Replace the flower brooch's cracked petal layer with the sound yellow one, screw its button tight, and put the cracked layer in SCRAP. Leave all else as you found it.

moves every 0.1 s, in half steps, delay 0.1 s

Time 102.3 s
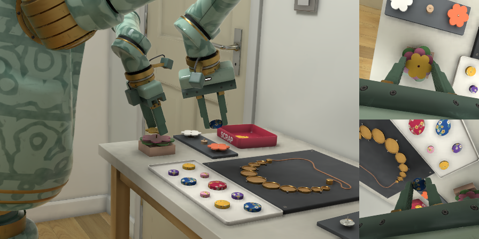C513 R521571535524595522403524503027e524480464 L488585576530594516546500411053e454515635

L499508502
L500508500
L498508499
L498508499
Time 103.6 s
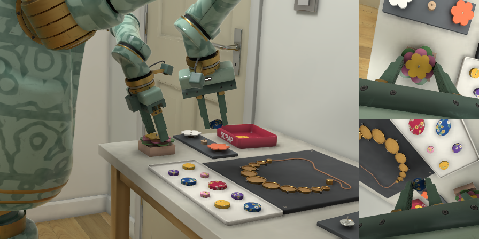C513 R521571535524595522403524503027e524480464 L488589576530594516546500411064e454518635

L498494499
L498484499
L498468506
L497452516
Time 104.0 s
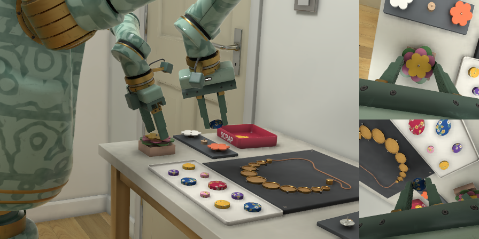C513 R521571535524595522403524503027e524480464 L488587576530594516546500411064e454517635

R494500505 L490452539502504501500
R487502515497500503500 L484464570504506501500
R473506533494502506500 L479480594503508503500
R459510550493502508500 L476486602503508505500
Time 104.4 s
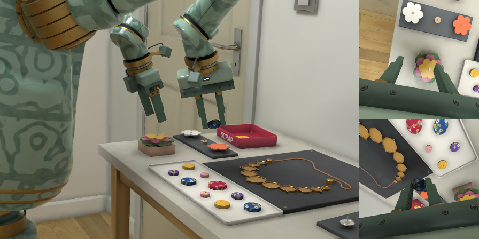C513 R519571537522595521403522503027e525480466 L486579586530594516544501410064e446510642

R447512563491504510500 L476486604503508503500
R439514573489504513500 L476486602503506503500
R436514578489504515500 L477486600503506503500e395486534
R435514580489504515500 L478486602503508503500e395486526
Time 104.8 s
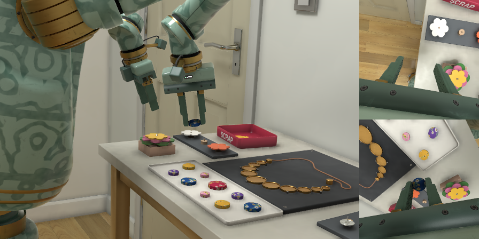C513 R508574551515598513401514504027e524482484 L481576608528595516539504408064e425507653

R433514580489504513500 L480486598503508503500e405492516
R433514580489502513500 L480488590503506503500e417500510
R439518573489502513500 L484488572503504503500e437496505
R447528563490504512500 L488492553502504501500
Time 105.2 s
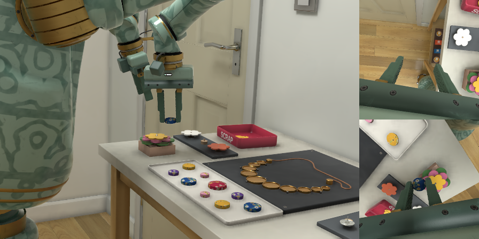C513 R495577568505600504400505506027e519487505 L477573627527595516534506406064e405506657

R465532544493502508500 L495494530502502501500
R483532522 L497498510
R494526505
hold
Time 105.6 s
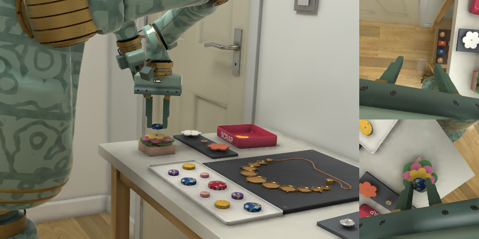C513 R488584576500600499400500507027e514495516 L476573633527595516532507406064e399506657

hold
hold
hold
R500502500
R500504500
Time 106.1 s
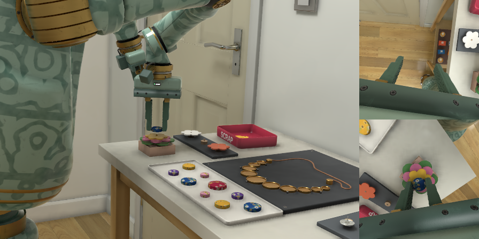C513 R488585576500600500400500507027e514496517 L476573633527595517532507406064e399506657

R500506500
R501506498
R501506498 L500498500
R500506500
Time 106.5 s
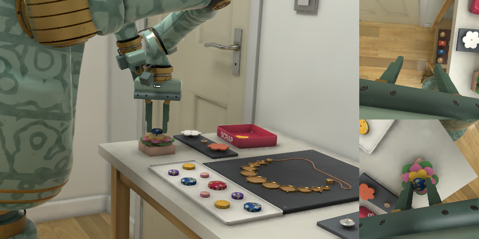C513 R488586576500600500400500507027e514497517 L476573633527595517532507406064e399506657

R498506499
R498506499
R500500500
hold
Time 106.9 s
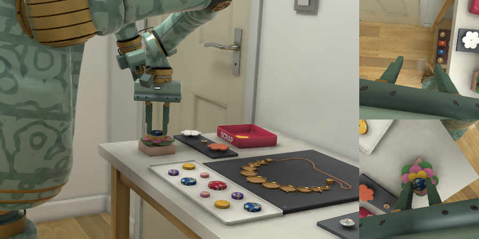C513 R488587576500600500400500507027e514498517 L476573633527595517532507406064e399506657

hold
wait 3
R498500499500502500500
R498500499500512500500
R498500499500524500500
